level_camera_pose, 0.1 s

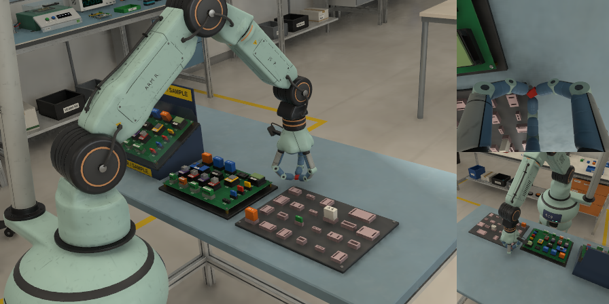R 117 723 1336, 0 100 -1, 99 0 15, 17, tips 0 -17 132, 13 7 132, -16 9 132. Base. Camera 740, -4 43 90, 100 9 0
R529681584500600499599500515017t500500500i500500500m500500500 B500500500

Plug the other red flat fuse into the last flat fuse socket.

R528677581501600499595500531002t500502499i497499498m504497498
